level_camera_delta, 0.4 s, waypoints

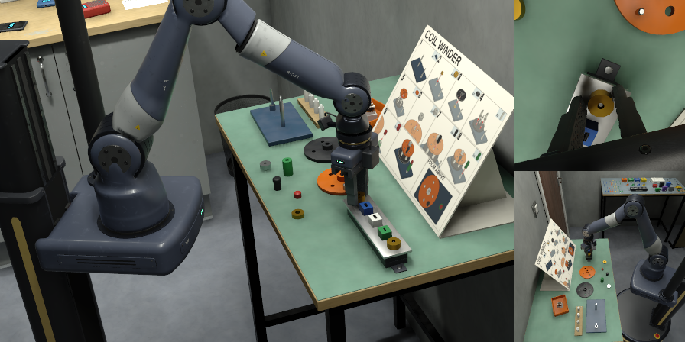R 109 920 1446, 0 100 0, 57 0 82, 31. Base. Camera 968, -5 50 86, 99 10 0

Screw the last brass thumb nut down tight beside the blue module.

R500500500499401500500 B500500500
